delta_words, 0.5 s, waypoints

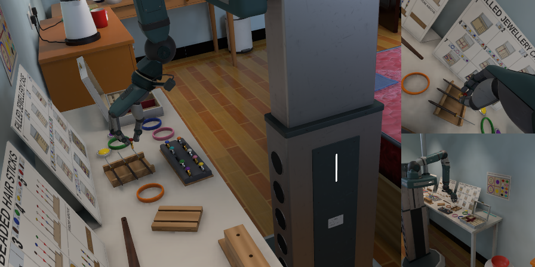R -247 510 970, -2 100 -1, -95 -3 -32, 8, tips 15 36 124, 24 59 125, 7 59 125. Base. Camera 615, -7 47 88, 99 14 0

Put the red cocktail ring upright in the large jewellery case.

R left 12 up 3 near 1 tipaway 0 close 3t500502499i499500500m500498499 B500500500
